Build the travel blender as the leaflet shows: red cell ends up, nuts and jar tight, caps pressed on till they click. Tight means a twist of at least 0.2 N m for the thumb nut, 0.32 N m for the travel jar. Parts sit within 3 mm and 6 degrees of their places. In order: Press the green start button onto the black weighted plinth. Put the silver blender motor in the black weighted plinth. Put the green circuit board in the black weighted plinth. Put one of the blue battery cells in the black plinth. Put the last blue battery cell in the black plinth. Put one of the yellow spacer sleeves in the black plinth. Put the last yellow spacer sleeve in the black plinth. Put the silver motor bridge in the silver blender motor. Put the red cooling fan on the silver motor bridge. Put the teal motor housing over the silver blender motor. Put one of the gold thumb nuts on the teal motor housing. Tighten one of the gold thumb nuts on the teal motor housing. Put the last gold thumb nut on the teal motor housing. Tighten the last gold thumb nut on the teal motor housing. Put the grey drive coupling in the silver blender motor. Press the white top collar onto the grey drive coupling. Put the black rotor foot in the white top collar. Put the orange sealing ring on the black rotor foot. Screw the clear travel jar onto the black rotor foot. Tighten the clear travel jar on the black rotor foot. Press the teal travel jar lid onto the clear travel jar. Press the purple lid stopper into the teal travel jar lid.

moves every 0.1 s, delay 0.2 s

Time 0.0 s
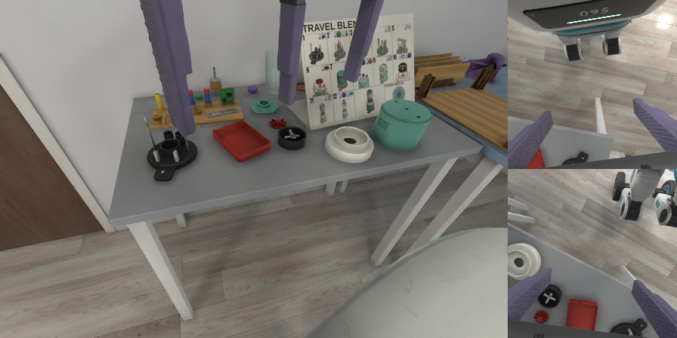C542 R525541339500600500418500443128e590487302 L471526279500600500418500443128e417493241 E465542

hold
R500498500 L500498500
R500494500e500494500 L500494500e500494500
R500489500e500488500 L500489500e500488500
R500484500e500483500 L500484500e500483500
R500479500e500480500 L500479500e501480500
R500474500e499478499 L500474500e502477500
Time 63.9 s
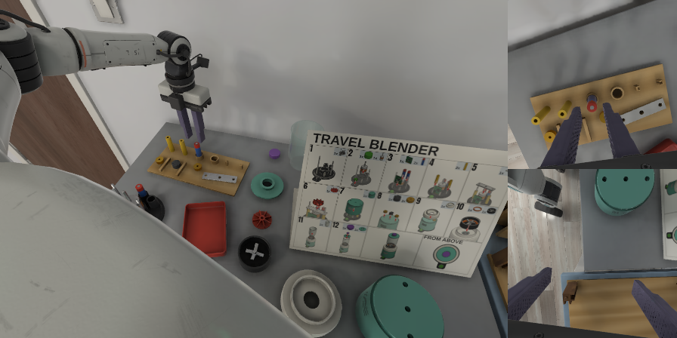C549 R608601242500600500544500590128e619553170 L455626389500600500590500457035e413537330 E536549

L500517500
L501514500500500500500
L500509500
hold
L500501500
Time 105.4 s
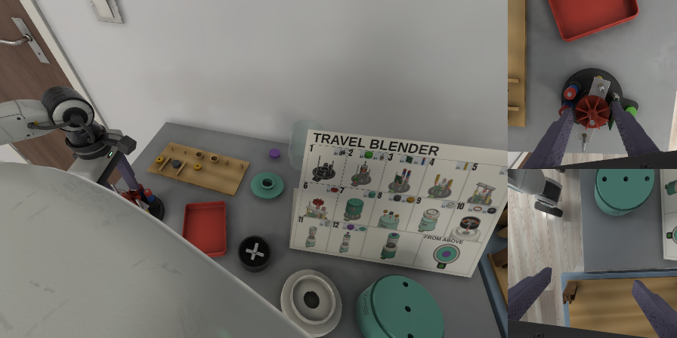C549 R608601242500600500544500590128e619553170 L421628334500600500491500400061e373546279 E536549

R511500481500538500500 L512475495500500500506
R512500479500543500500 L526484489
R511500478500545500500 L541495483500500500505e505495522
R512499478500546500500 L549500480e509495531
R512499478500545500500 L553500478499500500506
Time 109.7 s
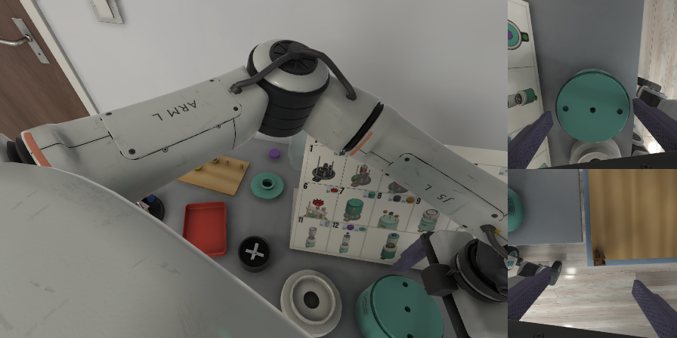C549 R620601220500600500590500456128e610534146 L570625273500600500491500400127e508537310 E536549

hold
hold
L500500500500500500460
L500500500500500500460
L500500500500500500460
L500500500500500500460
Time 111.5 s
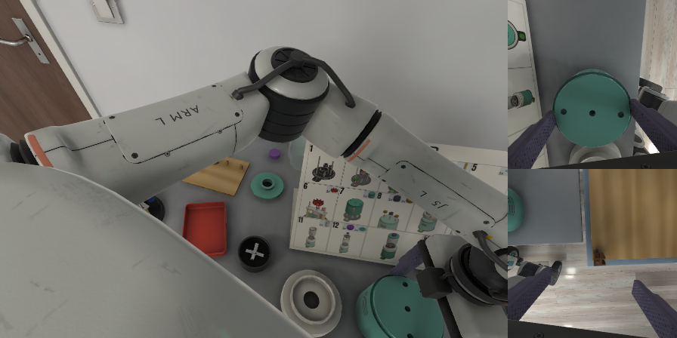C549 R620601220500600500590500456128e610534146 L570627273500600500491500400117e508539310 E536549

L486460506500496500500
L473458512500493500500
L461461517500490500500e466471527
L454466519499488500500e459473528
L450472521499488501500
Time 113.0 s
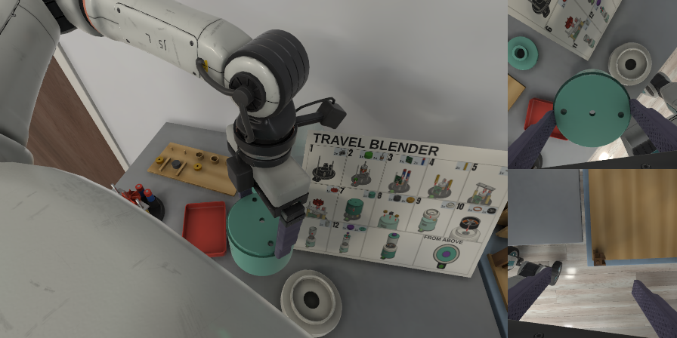C549 R620601220500600500590500456128e610534146 L500595302501600500550500414117e437518335 E536549

L443498524500486501500
L443498524500486501500
L443497524500485501500
L443497524500485502500
L442498524500486502500e466528451
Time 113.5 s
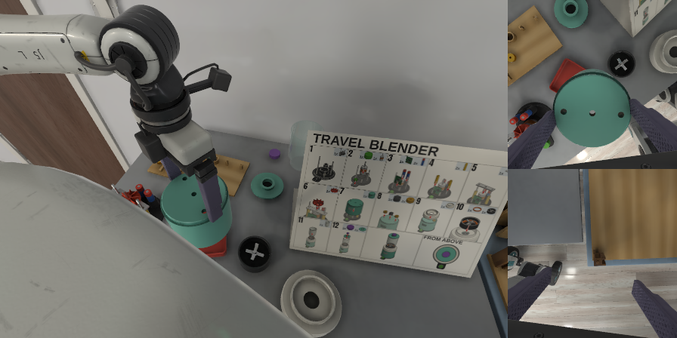C549 R620601220500600500590500456128e610534146 L469594315502600500572499431117e396530318 E536549

L442498524500486501500e473528452
L443499524500485501500e479520456
L444500523500485501500e484504461
L449501521500487501500e488492468
L458502518500490501500e491490476
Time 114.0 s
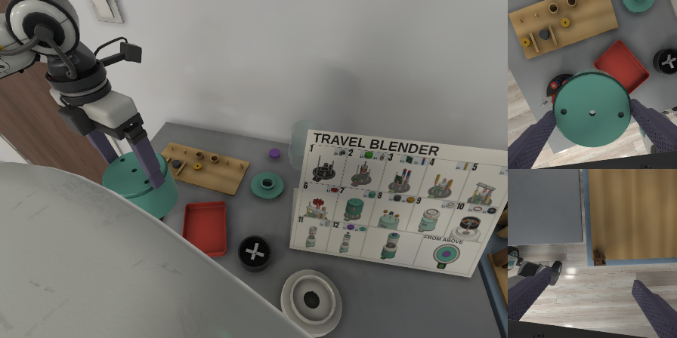C549 R620601220500600500590500456128e610534146 L438593328501600500589499454117e377544290 E536549

L472504512501493502500
L485505506501496502500
L494503503
hold
hold
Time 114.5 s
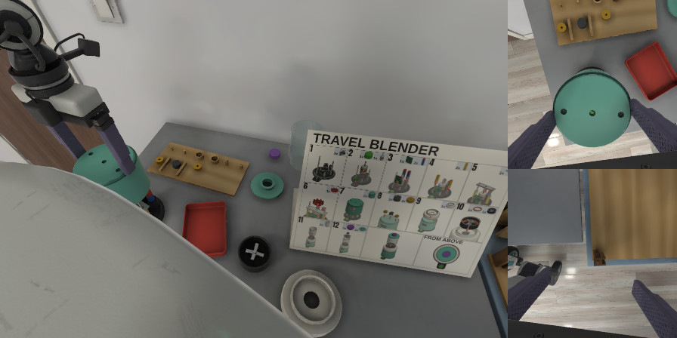C549 R620601220500600500590500456128e610534146 L421595334500600501594500466117e373542279 E536549

hold
L500506499
L499514499499499499500
L499521499
L500526499
L501529500e499501497
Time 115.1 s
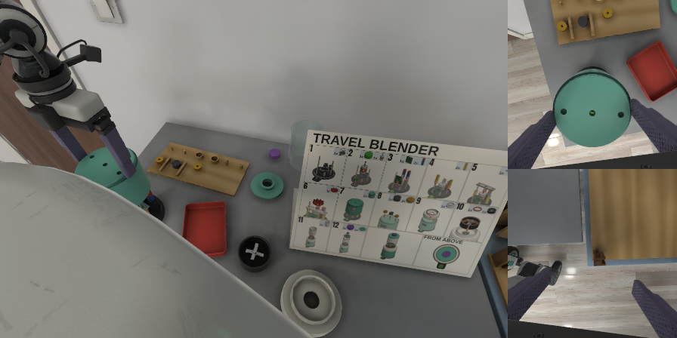C549 R620601220500600500590500456128e610534146 L421598334500600500594500467117e373541278 E536549

L500529500e500502499
L500527500
L500524499
L500517500
L500511500
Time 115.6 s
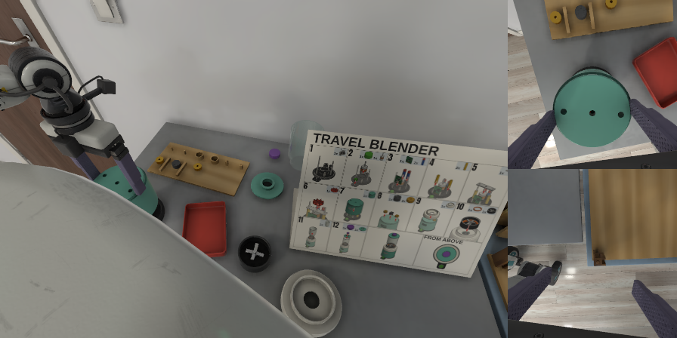C549 R620601220500600500590500456128e610534146 L421614334501600500594499467117e372541277 E536549

L500507500
L500506500
L500507500
L500507500
L500506500
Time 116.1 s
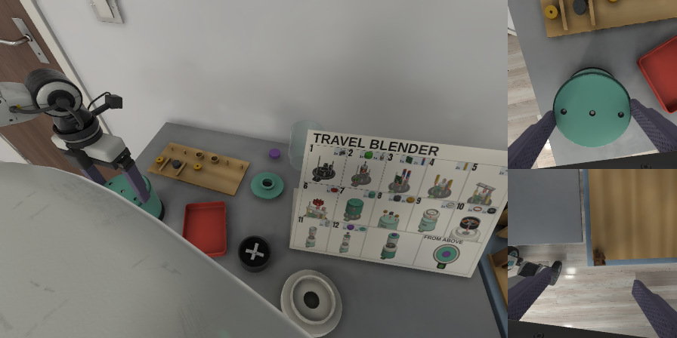C549 R620601220500600500590500456128e610534146 L421621334501600500594499467117e373540278 E536549

L500505500e500503500
hold
hold
hold
L500501499500500500515
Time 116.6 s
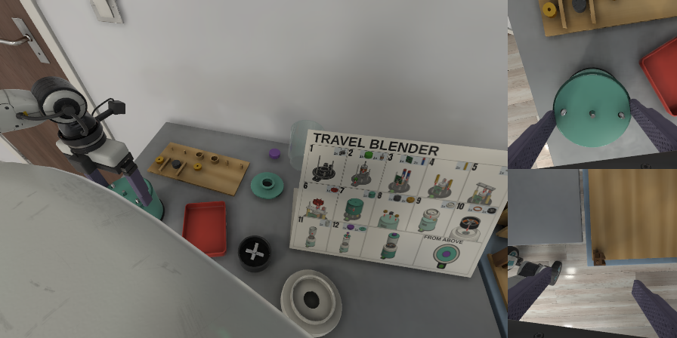C549 R620601220500600500590500456128e610534146 L421624334500600500595500467117e373541279 E536549

L500501499500500500510
hold
hold
hold
hold
hold
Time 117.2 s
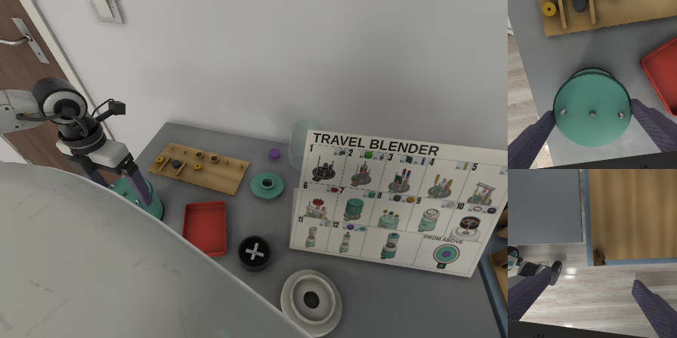C549 R620601220500600500590500456128e610534146 L421624334500600500594500467128e373541279 E536549

hold
L501491501
L501482503500500500491
L505479509
L511482519500499500472
L519497533500498500500
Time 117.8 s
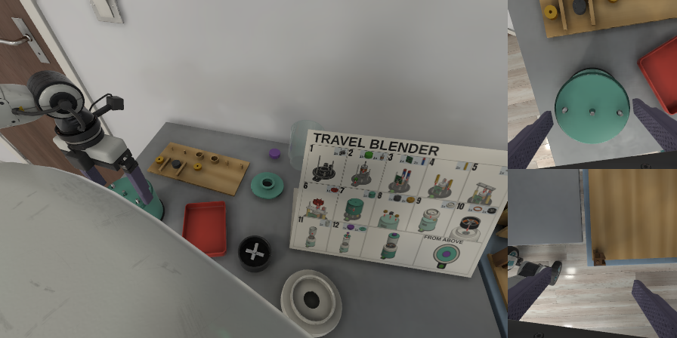C549 R620601220500600500590500456128e610534146 L421620335500600500594500467127e373540278 E536549

L525513543500498501480
L528521548500498501500
L530522550500498500480
L532525547501498500500
L535527543501498500486e541497546
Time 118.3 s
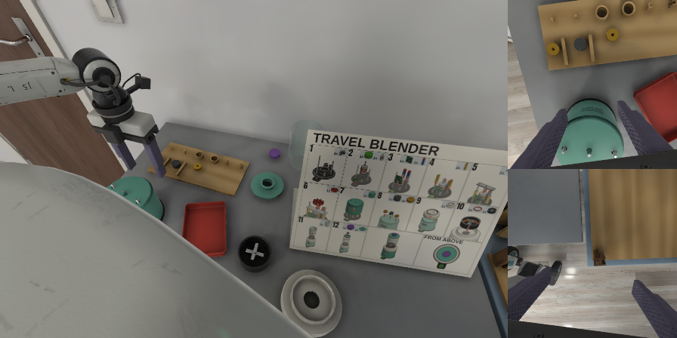C549 R620601220500600500590500456128e610534146 L432621354500600500595500470079e382537301 E536549

L536527534501498500500e542498539
L534525525502498500496e538502529
L525519515e526503518
L515512508
L507505503
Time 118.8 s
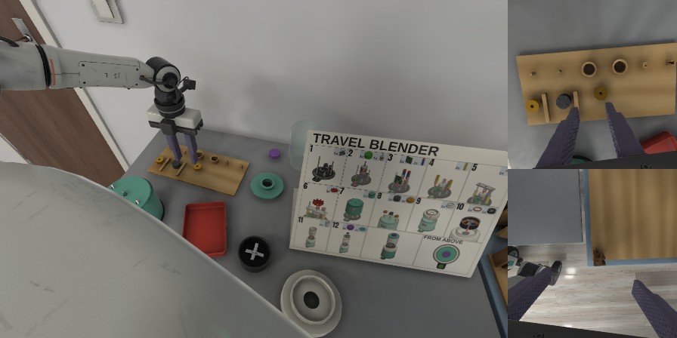C549 R620601220500600500590500456128e610534146 L451635374500600499597500474042e405537325 E536549

hold
hold
hold
hold
hold
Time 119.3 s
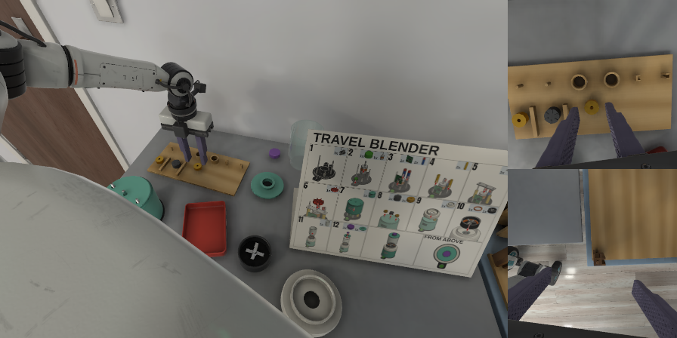C549 R620601220500600500590500456128e610534146 L456638377500600500597500474042e409537327 E536549

L499500500
hold
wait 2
L499508500
L499516500499500499500
L500517499
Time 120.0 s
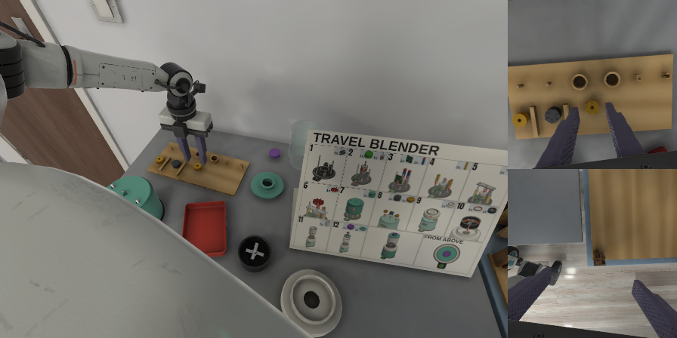C549 R620601220500600500590500456128e610534146 L455638377500600501597500474042e409537327 E536549

L501514500
L500509500
L499505500
L500502500
hold
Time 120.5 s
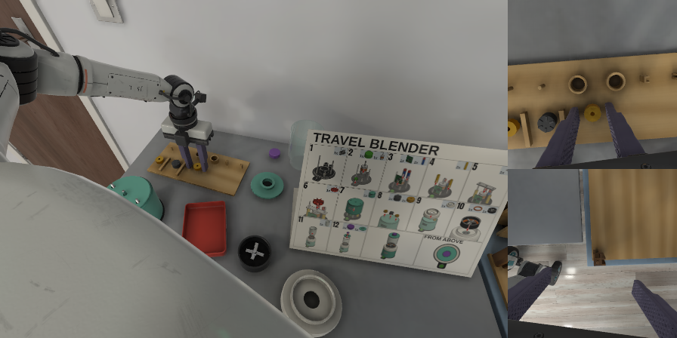C549 R620601220500600500590500456128e610534146 L455646376501600499597499474042e411540328 E536549

hold
L500500500500500500460
L500500500500500500460
L500500500500500500460
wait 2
L500500500500500500475
hold
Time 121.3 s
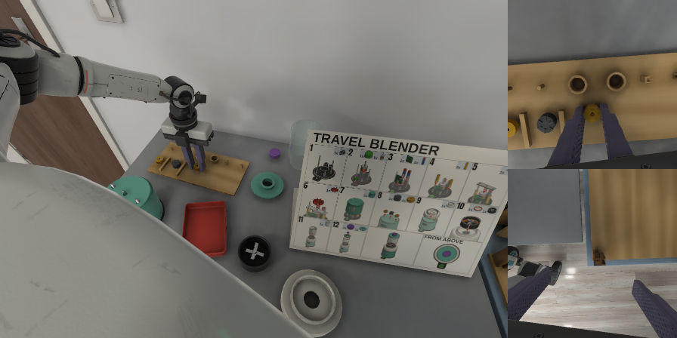C549 R620601220500600500590500456128e610534146 L455646376501600500597499474025e412540329 E536549

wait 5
L500492500500499500500
L499484498500497500500
L495478490500488500500
L490476481500477500500
R500500500 L486474474500467500500
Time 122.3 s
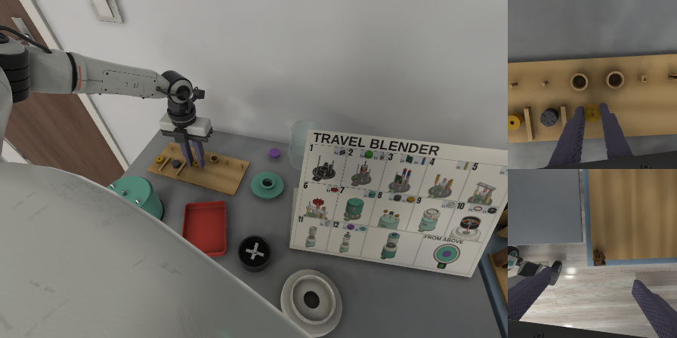C549 R620601220500600500590500456128e610534146 L455642375501600500598499479025e410539328 E536549

L484472469499461500500
L483472467499458500500
L483473466498458500500
L483476467498458500500
L483480467499458501500
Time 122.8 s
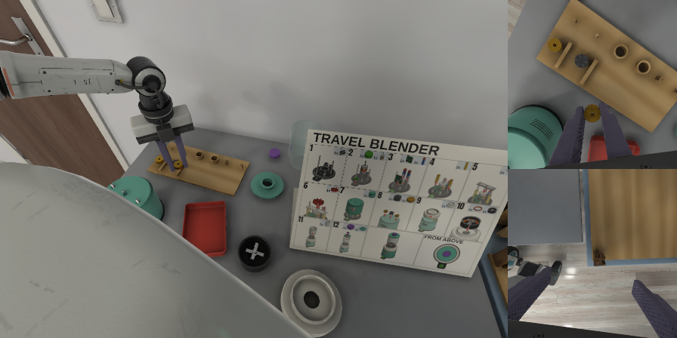C549 R620601220500600500590500456128e610534146 L446626360501600501589498546025e392536314 E536549

L483483466499458501500
L483485467499458500500e482508467
L483489467498458500500
L484494468499460500500
L485498472499465500500
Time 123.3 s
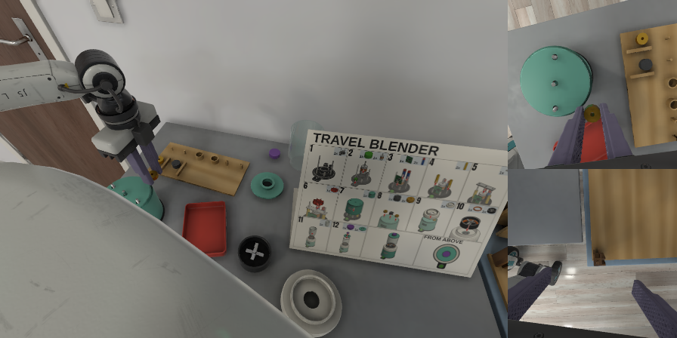C549 R620601220500600500590500456128e610534146 L437616341501600502527498596025e379539296 E536549

L488500478499472500500e492506475
L493504486499482500500
L497507493499491500500
hold
hold
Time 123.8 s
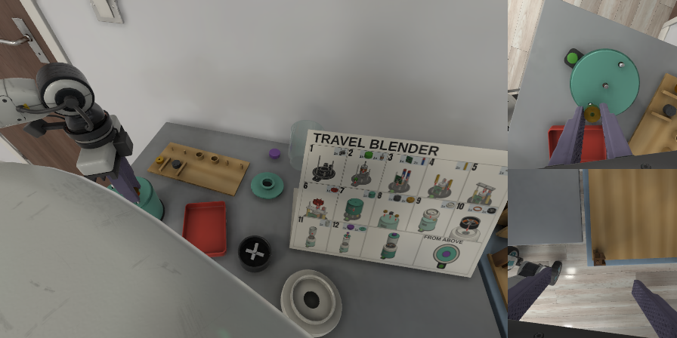C549 R620601220500600500590500456128e610534146 L431616329500600501475499597025e373542281 E536549

L500500500
hold
L500501500
L500503500
L501506500
L501507500
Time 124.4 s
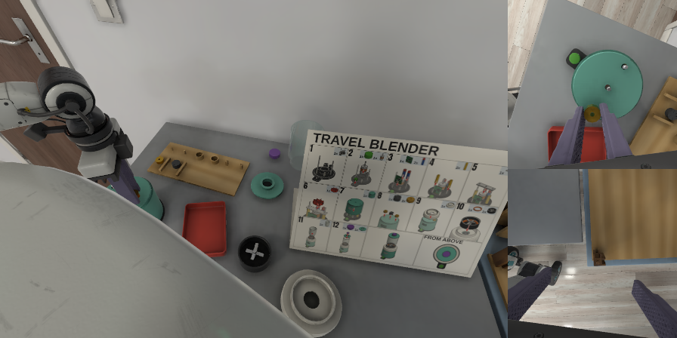C549 R620601220500600500590500456128e610534146 L430617329500600500474500597025e373542280 E536549

L500507500
L499507500
L500506500
hold
hold
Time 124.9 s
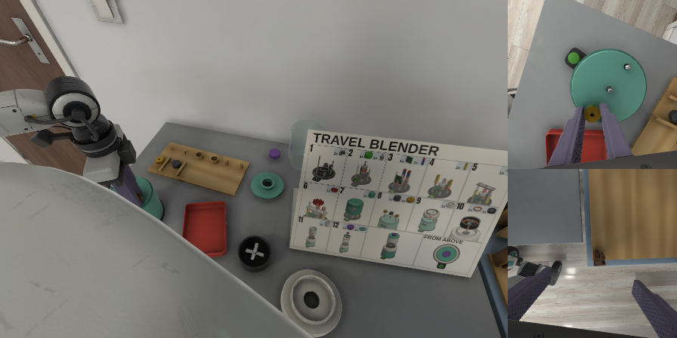C549 R620601220500600500590500456128e610534146 L431621329500600500474500597025e373542281 E536549

L500502500500524500500e500500500
L500502500500548500500
L500502500500555500500e499496500
L500502500500556500500
L500502500500557500500e500497501
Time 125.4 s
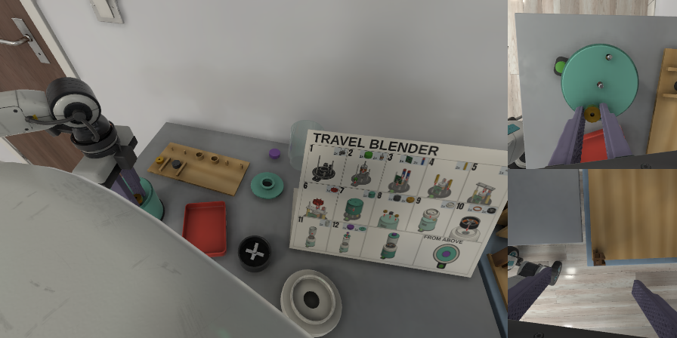C549 R620601220500600500590500456128e610534146 L431621329500600500520500598025e373541282 E536549

L500502500500557500500
L500502500500557500500e500497501
L500502500500557500500
L500502500500557500500e500500500
L499502500500557500500
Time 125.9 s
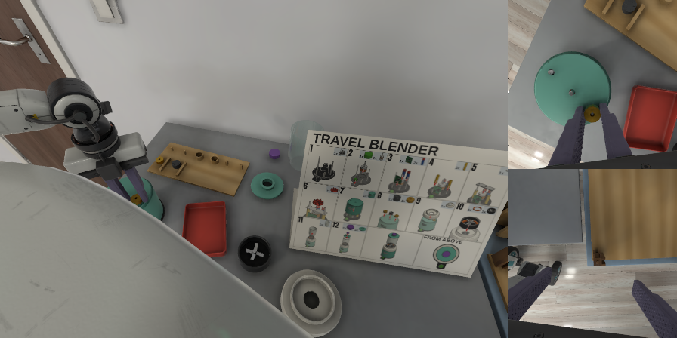C549 R620601220500600500590500456128e610534146 L431622329500600500596500528025e374539282 E536549

L499502500500557500500
L499502500500556500500e500496501
L499502500500556500500
L499502500500557500500e501498501
L499502500500557500500
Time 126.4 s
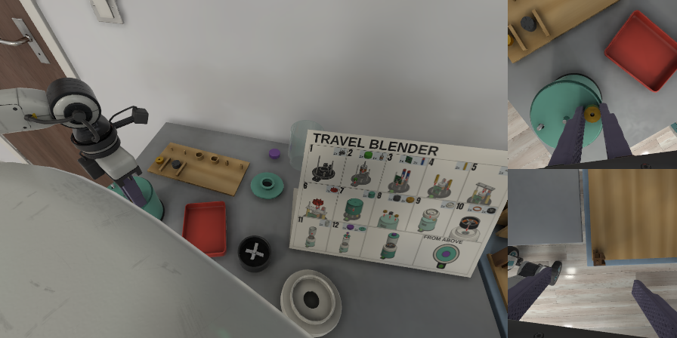C549 R620601220500600500590500456128e610534146 L430621329500600500570500428025e374537283 E536549

L499502500500557500500e501499501
L499502500500557501500
L499502500500556501500e501499502
L499502500500556500500
L499502501500557500500
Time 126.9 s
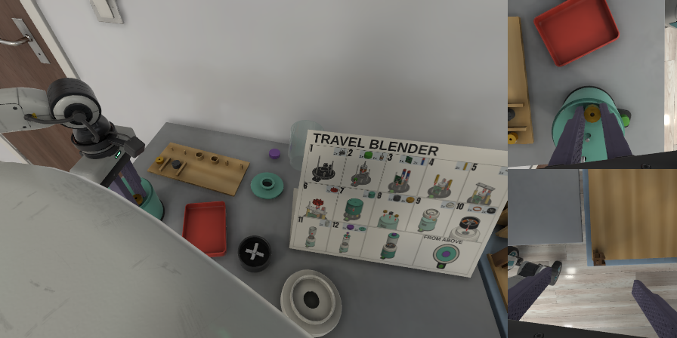C549 R620601220500600500590500456128e610534146 L430622329500600500469500405025e374536283 E536549

L499502501500557500500e500498502
L499502501500557500500
L500502501500557501500e499498501
L500502501501556501500
L500502501500556500500
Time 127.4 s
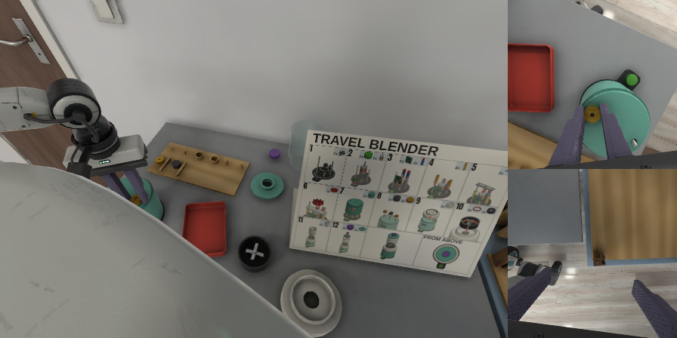C549 R620601220500600500590500456128e610534146 L431622329500600500401500483025e374535284 E536549

L500502500500553500500e499499499
L500502500500533500500
L500501500500511500500
L500501500500502500500
hold
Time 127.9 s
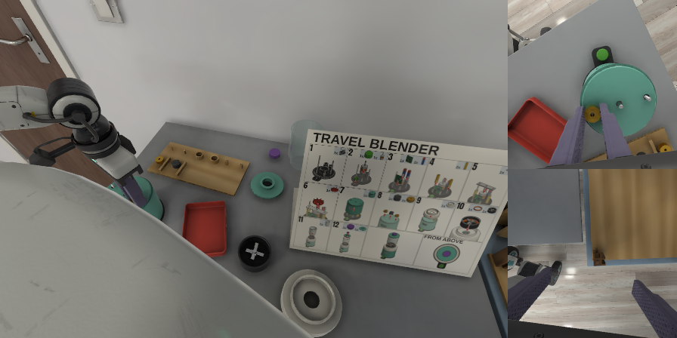C549 R620601220500600500590500456128e610534146 L431621329500600501421500561024e374533284 E536549

L500501500500500500515
L500501500500500500510
hold
hold
L500500500500496500500
L500500500500477500500
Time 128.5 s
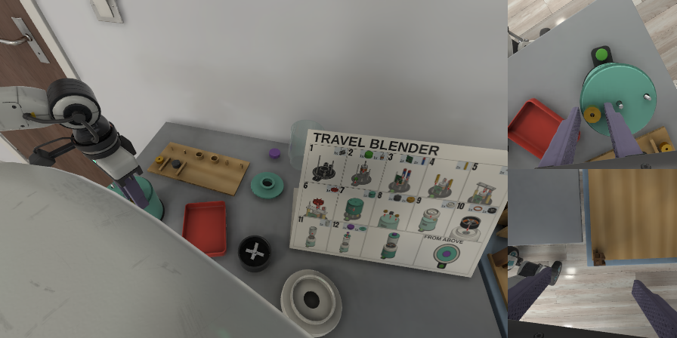C549 R620601220500600500590500456128e610534146 L431622329500600500421500561038e374533284 E536549

L500500500500456500500
L500500500500447500500e499504500
L500500500500446500500
L500500500500446500500
L500500500500445500500e499504500
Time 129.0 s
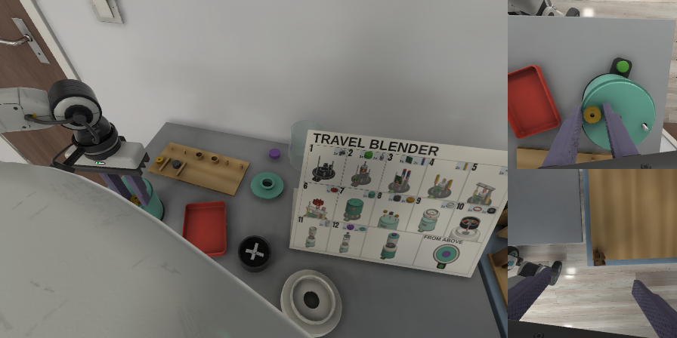C549 R620601220500600500590500456128e610534146 L431622329500600501400500499034e374534284 E536549

L500500500500445500500
L500500500500446500500
Re500499500 L500500500500446500500e500503499
L500500500500445500500
L500500500500445500500e499505497
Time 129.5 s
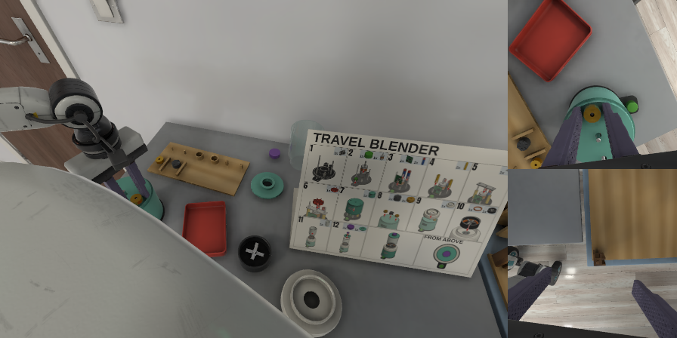C549 R620601220500600500590500456128e610534146 L430622329499600500451500413034e374535284 E536549

L500500499500446500500
L500500500500445500500
L500501500500445500500e500502499
L500500500500446500500
L500500500500446500500e499504497
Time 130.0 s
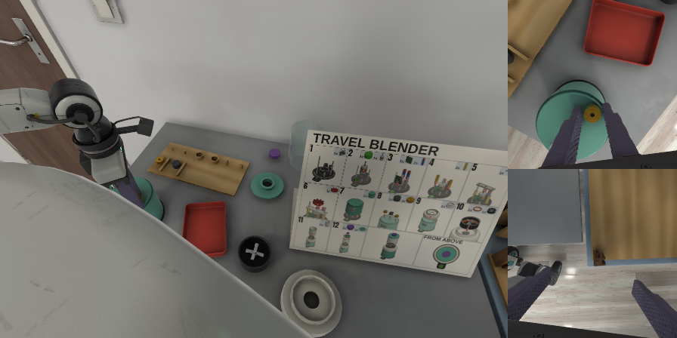C549 R620601220500600500590500456128e610534146 L430622329500600499553500415034e374537284 E536549

L500500500500445500500
L500500500500445500500
L500500500500446500500e500504498
L500500500500446501500
L500500500500445501500e500505499
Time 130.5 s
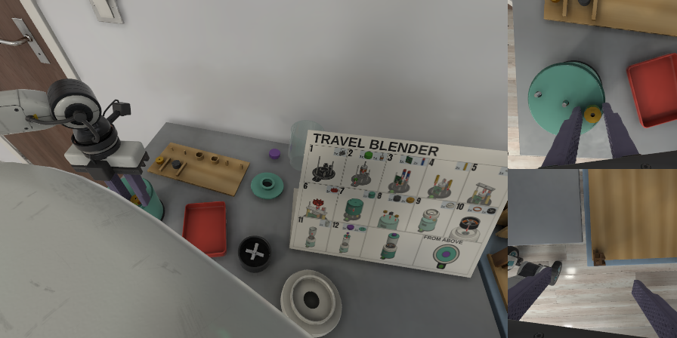C549 R620601220500600500590500456128e610534146 L430622329501600499600499504034e374538283 E536549

L500500500500445500500
L500500500500446500500
L500500500500446500500e500502499
L501500501500445500500
L500500500500449500467e500506498
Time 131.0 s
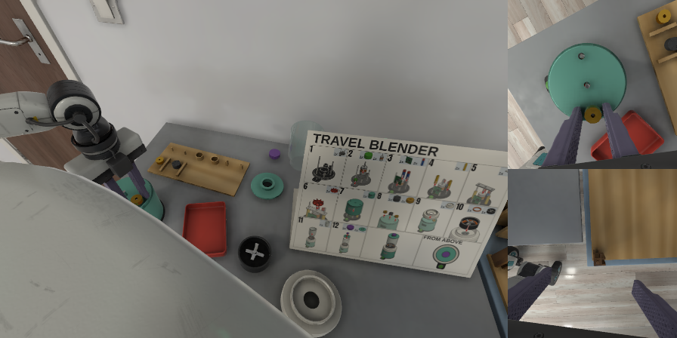C549 R620602220500600500590500456128e610534146 L430622329501600500546500589034e374540282 E536549

L500500500500469500500
L500500500500490500500
hold
hold
hold
